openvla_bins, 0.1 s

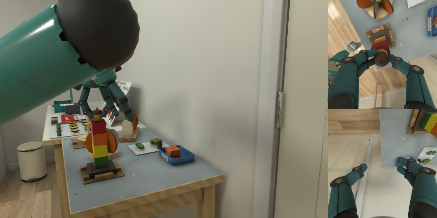R -106 9 607, 38 86 35, -46 -16 87, 69, tips 0 -44 145, 12 43 146, -12 43 147. L -220 14 778, 2 98 18, 100 -3 2, 22, tips 0 20 144, 12 -19 145, -12 -20 146. Base. Camera 361, -2 -98 -18

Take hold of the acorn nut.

128 128 128 128 128 128 140 128 128 128 128 128 128 128 128 128 128 128 128 130 171 137 15 128 128 128 128 128 128 128 128 128 128 128 128
